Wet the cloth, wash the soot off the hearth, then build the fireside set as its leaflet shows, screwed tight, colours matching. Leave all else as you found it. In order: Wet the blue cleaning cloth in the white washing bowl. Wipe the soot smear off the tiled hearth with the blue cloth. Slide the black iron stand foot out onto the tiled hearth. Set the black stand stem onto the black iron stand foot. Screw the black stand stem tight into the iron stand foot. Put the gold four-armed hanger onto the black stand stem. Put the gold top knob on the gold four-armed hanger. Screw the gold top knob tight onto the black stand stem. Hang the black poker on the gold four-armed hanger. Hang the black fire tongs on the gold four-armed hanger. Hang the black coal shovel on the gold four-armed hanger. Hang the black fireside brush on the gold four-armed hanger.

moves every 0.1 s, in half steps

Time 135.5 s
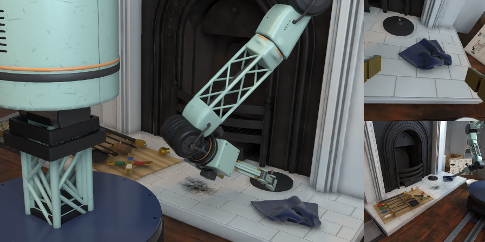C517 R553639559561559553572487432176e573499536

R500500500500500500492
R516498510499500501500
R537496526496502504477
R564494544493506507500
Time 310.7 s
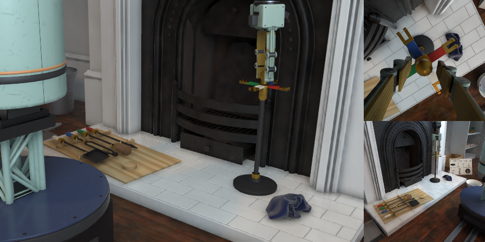C517 R574572640504600497526496404059e523385608

R501500501506482509500
R500500500504490504500
hold
hold
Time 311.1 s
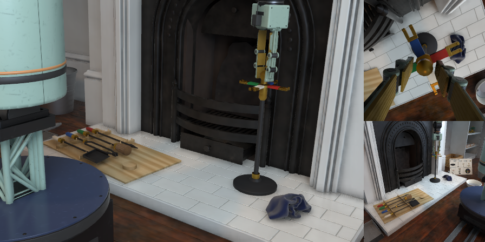C517 R574572640500600500535500406052e524386606

hold
hold
hold
R500502500499500501460
R501502499499506501460
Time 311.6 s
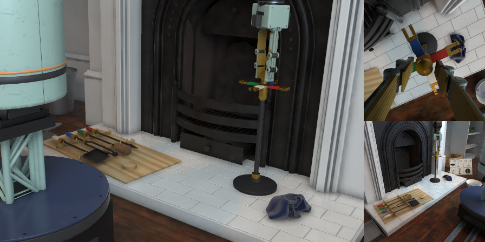C517 R574572640500600500535500406045e524386606

R501502499499536501460
R500498500500566500461
R500498500500580500500
R500498500500582500500
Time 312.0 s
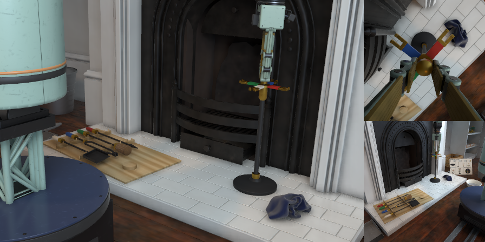C517 R574572640499600500486500401034e524387606

R500498500500580500500
R500498500500580500500
R501498499500580500500
R501498499500580500500
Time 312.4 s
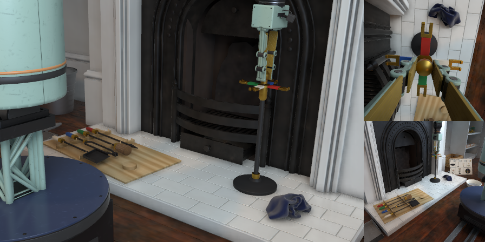C517 R574572640499600500431500428034e525386606

R500498500500580500500
R500498500500580500500
R500498500500582500500
R500498500500582500500
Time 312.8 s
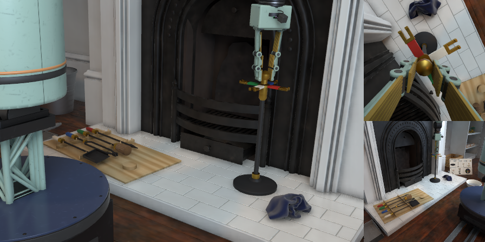C517 R574572640500600501402500482034e525386606

R500498500500580500500
R500498500500578500500
R500498500500578500500
R500498500500578500500
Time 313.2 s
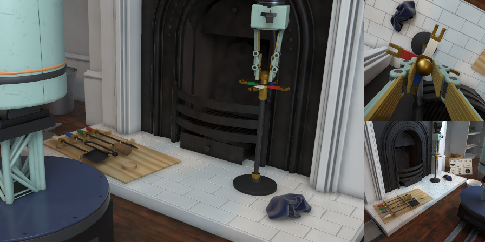C517 R574572640500600501409500541034e524386606

R500498500500578500500
R500498500500578500500
R500498500500576500500
R500498500500576500500
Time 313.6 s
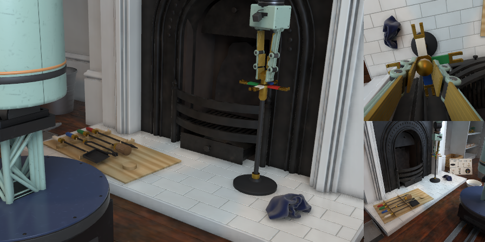C517 R575572640501600501447500585034e524386606

R500498500500578500500
R500498500500578500500
R500498500500578500500
R500498500500578500500
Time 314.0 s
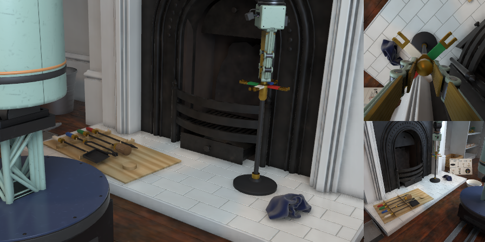C517 R575572640501600500505500600034e524386606

R500498500500578500500
R500498500500576500500
R500498500500576500500
R500498500500578500500
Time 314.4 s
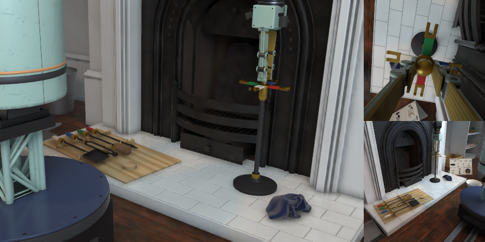C517 R575572640501600500560500580034e524386606

R500498500500578500500
R500498500500578500500
R500498500500578500500
R500496500500578500500
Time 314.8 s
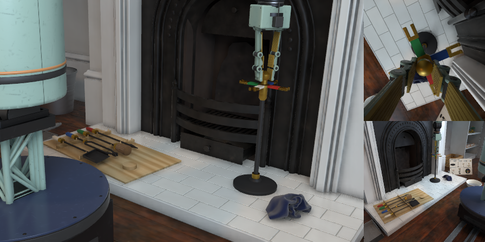C517 R574572640500600499595500532034e524386606

R500496500500580500500
R500496500500582500500
R500496500500582500500
R500496500500580500500
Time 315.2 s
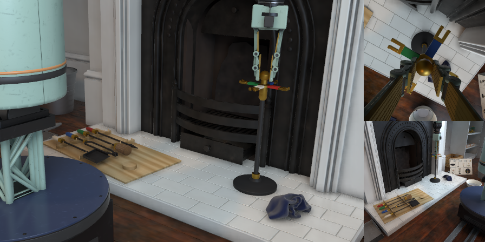C517 R574573640500600499595500470034e524387606

R500496500500580500500
R500496500500578500500
R500496500500552500500
R500496500500520500500
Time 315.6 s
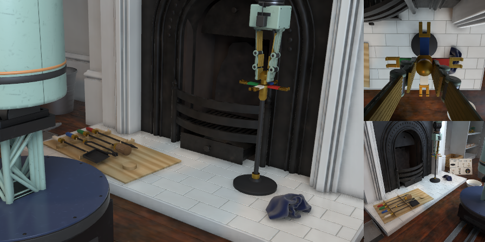C517 R574573640500600499572500431034e524387606

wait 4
R500494500
R500492500
hold
hold
R500500500
hold
hold
hold
R500500500500500500514
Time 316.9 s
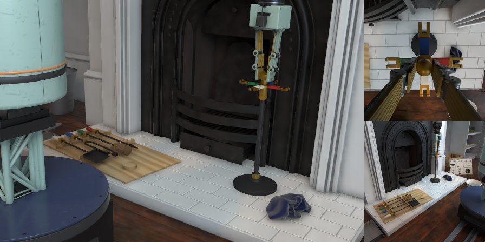C517 R574573640500600499572500430034e524387606

hold
hold
hold
R500498500500492500500
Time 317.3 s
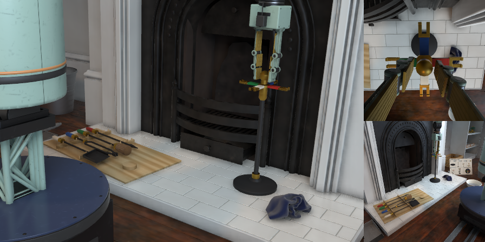C517 R574573640500600499572500430048e524387606

R500496500500464500500
R500494500500434500500
R500496500500422500500
R500498500501422501500
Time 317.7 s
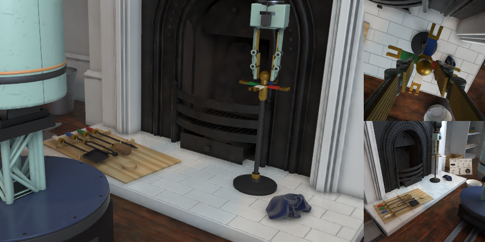C517 R574571640500600499594500466048e524386606

R500500500501422501500
R500500500500422500500
R500500500500422500500
R500500500500422500500
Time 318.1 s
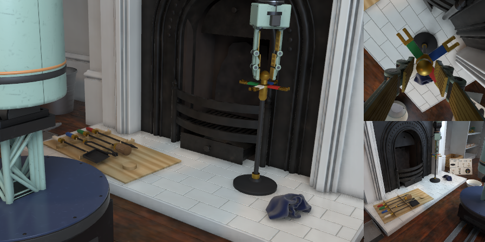C517 R574571640500600500597500525048e524386606

R500500500500422500500
R500500500499422501500
R500500500499422501500
R500500500501420501500
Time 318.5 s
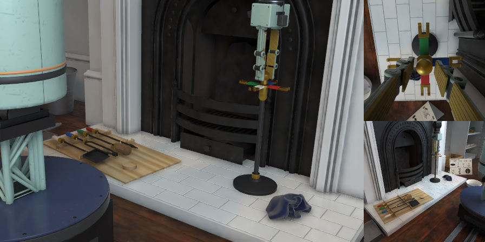C517 R574572640500600499566501576048e524386606

R500500500501418501500
R500500500500420500500
R500500500500420500500
R500500500500418500500
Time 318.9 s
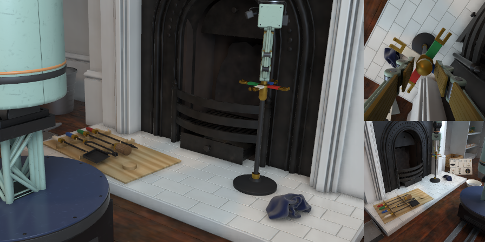C517 R574571640500600499509501600048e524386606

R500500500500418500500
R500500500500420500500
R500498500501420501500
R500500500500420503500
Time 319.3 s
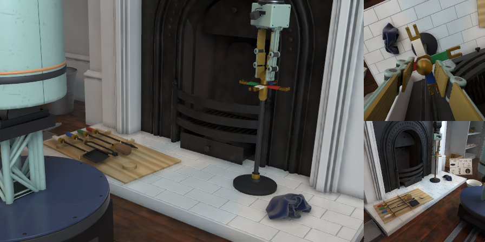C517 R574571640500600500449500586048e524386606

R500500500500420500500
R500500500500418500500
R500500500500418500500
R500500500500420500500
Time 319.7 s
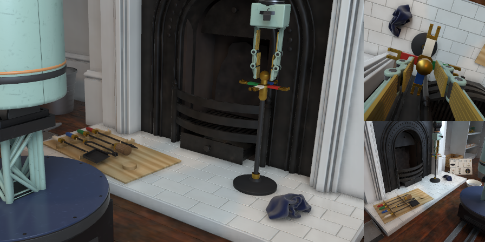C517 R574571640500600499408500539048e524386606

R500500500500420500500
R500500500500418500500
R500500500500418500500
R500500500500420500500
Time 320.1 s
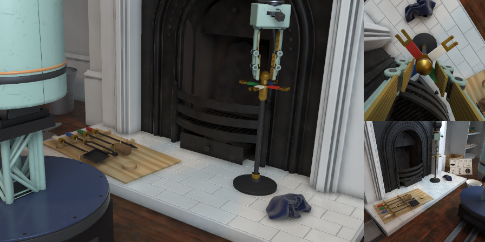C517 R574571640500600499402500478048e524386606

R500500500501420501500
R500500500500418503500
R501500499500420500500
R500500500500422500500
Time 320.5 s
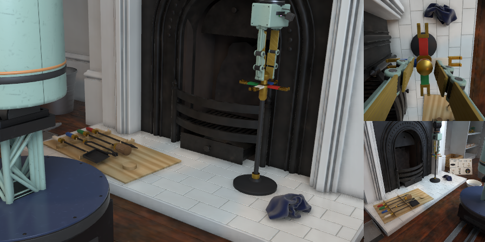C517 R575571640500600499434499425048e524386606

R500500500500422500500
R500500500500422500500
R500500500500422500500
R500500500501422501500
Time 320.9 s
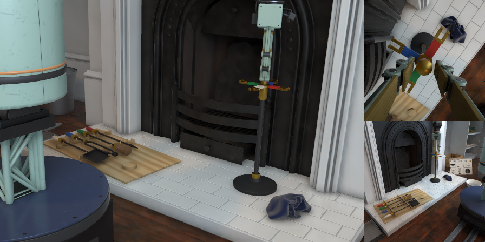C517 R574571640500600499488499401048e524386606

R500500500501422501500
R500500500500426500500
R500500500500452500500
hold
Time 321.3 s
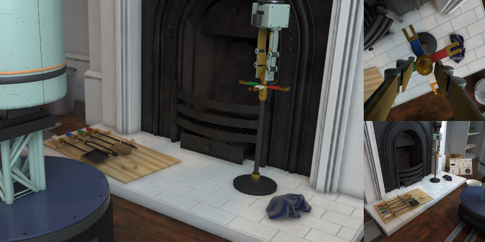C517 R574571640500600499538499407048e524386606

hold
R500500500500502500460
R500500500500500500460
R500500500500500500460
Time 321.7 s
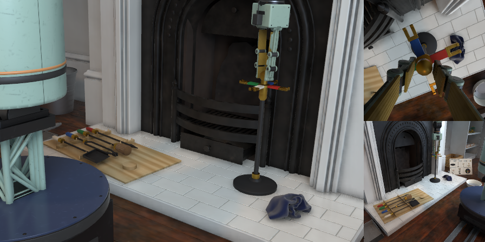C517 R575571640500600499539500408036e524386606

R500500500500500500464
R500500500500504500500
R500500500500530500500
R500500500500562500500
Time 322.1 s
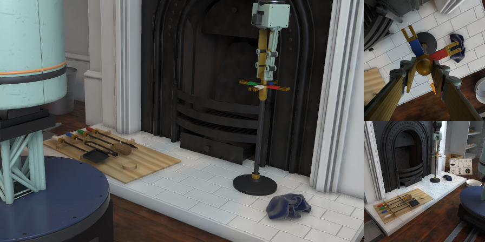C517 R574571640500600499530499404034e524386606

R500500500500576500500
R500498500500578500500
R500498500499578499500
R500498500499578499500
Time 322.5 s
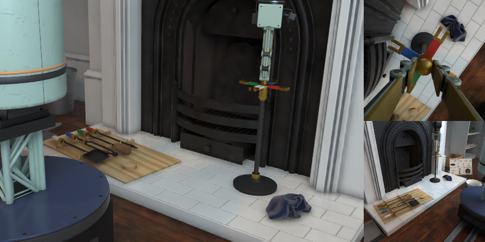C517 R574571640500600499471499404034e524386606

R500498500499580499500
R500498500500580500500
R500498500500580500500
R500498500499582499500
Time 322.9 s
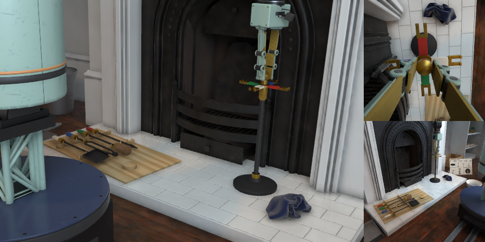C517 R574571640500600500421499439034e524386606

R500498500499582499500
R500498500500580500500
R500498500500580500500
R500498500499582499500
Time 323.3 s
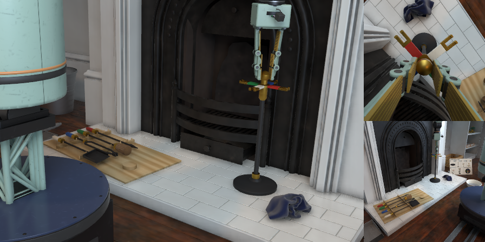C517 R574572640499600499400499497034e524386606

R500498500499582499500
R501498501500580500500
R500498500499580499500
R500498500499580499500
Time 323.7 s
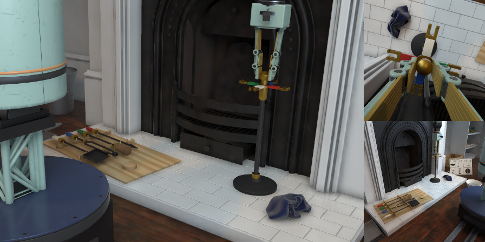C517 R574572640499600499417500556034e524386606

R500498500499582499500
R500498500499582499500
R500498500499580499500
R500498500499580499500
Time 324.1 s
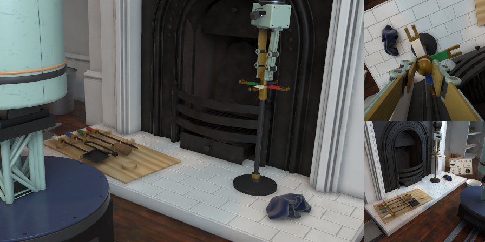C517 R574572640499600500465500594034e524386606

R500498500499580499500
R500498500499582499500
R500498500497582500500
R500498500497580500500
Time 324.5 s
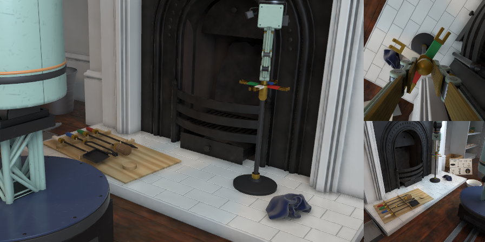C517 R574572640499600500527500596034e524386606

R500498500497580500500
R500498500497582500500
R500498500497582500500
R500498500497580500500
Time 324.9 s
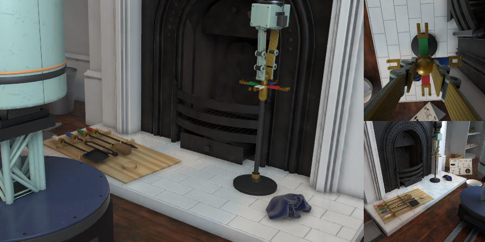C517 R574572640500600500578500562034e524386606

R500498500499580501500
R500498500500580500500
R500498500500578500500
R500498500500578500500
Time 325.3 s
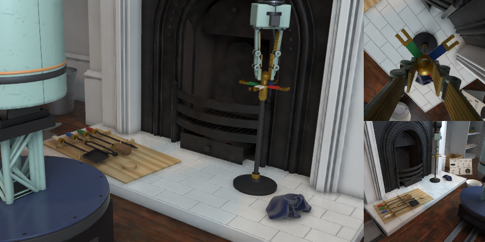C517 R574572640500600500600500506034e524386606

R500498500500578500500
R500498500500578500500
R500498500500578500500
R500498500500574500500
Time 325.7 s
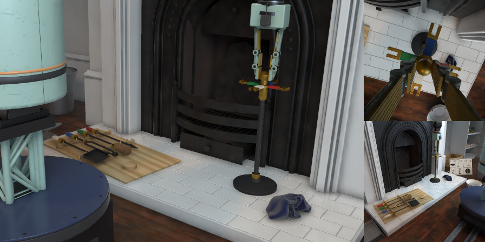C517 R574572640500600500586500449034e524386606

R500496500500548500500
hold
hold
hold
R500496500500500500514
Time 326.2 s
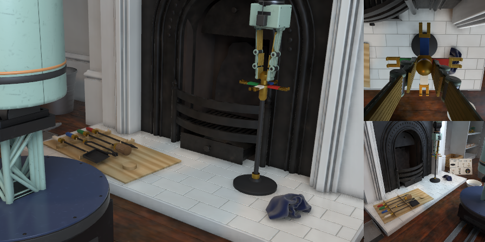C517 R574572640500600500573500432034e524386606

hold
hold
hold
hold
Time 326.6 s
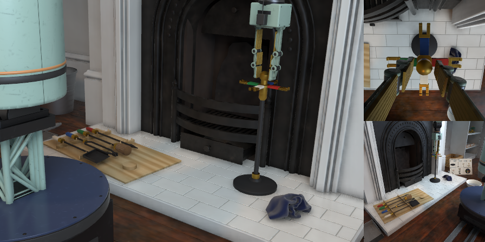C517 R575571640500600500573500432049e524385606

hold
R500502500500484500500
R500502500500452500500
R500500500500428500500
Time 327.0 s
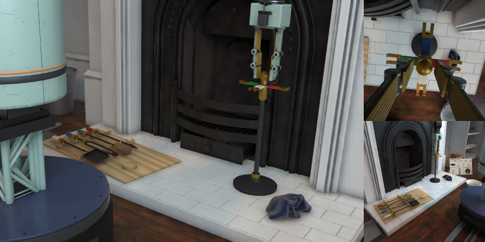C517 R575571640500600500583500445049e524386606

R500500500500418500500
R500500500500418500500
R500502500500420500500
R500500500500420500500
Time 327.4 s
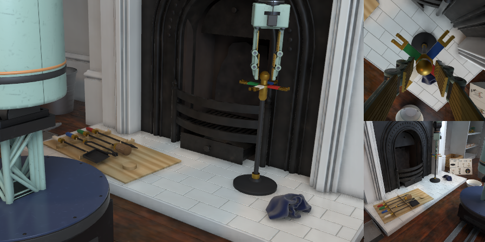C517 R575571640500600500600500504049e524386606

R500500500500418500500
R500500500500420500500
R500500500500422500500
R500500500500422500500
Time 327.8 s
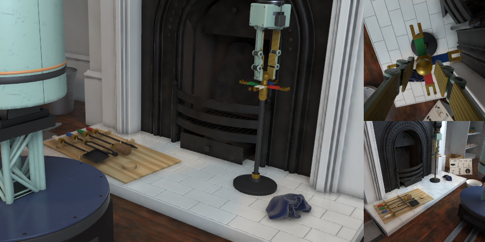C517 R575571640500600500579500561049e524386606

R500500500500422500500
R500502500500424500500
R500502500500422500500
R500500500500422500500
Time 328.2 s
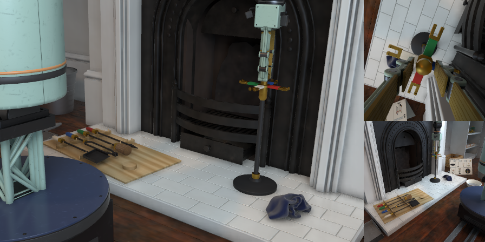C517 R575572640500600500531500595049e524386606

R499500499500422500500
R499500499500422500500
R500500500500424500500
R500500500500424500500
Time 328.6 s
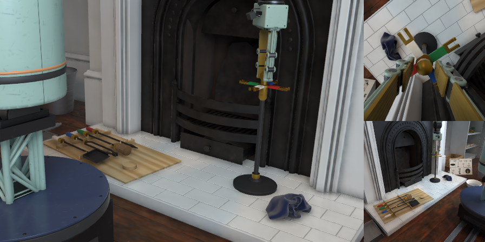C517 R574572640500600500472500596049e524386606

R500500500500422500500
R500500500500422500500
R500500500500422500500
R500502500500422500500
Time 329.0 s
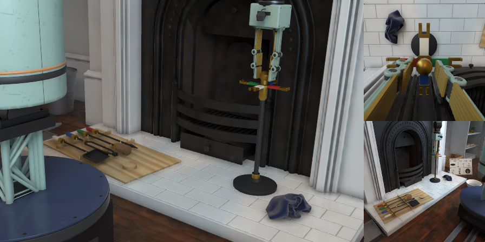C517 R574572640500600501423500563049e524386606

R500502500500422500500
R500500500500422500500
R500500500500420500500
R500500500500420500500
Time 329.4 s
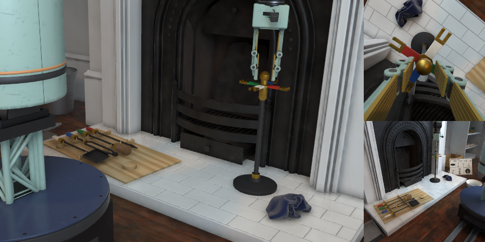C517 R574572640500600500400500507049e524386606

R500500500500420500500
R501500501500420500500
R501500501500418500500
R500500500500418500500
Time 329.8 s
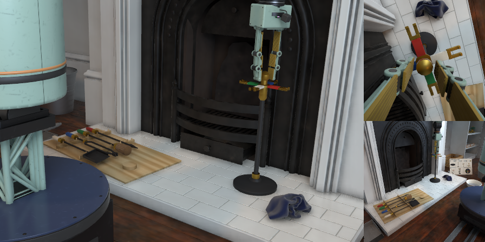C517 R574572640499600500415499448049e524386606

R500500500500420500500
R500500500500420500500
R500500500500420500500
R500500500500420500500
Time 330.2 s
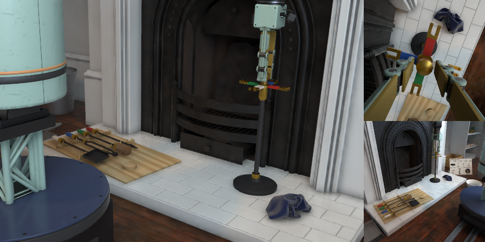C517 R574572640499600500461499408049e524386606

R500502500500418500500
R500500500500418500500
R500500500500420500500
R500500500500434500500
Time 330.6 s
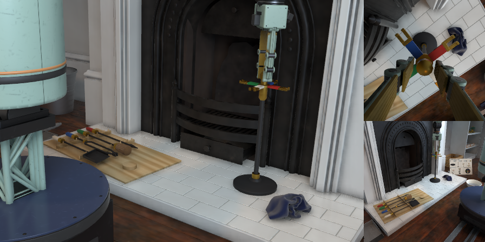C517 R574572640500600499523499403049e524387606

R500500500501464501500
hold
hold
R500500500500502500460
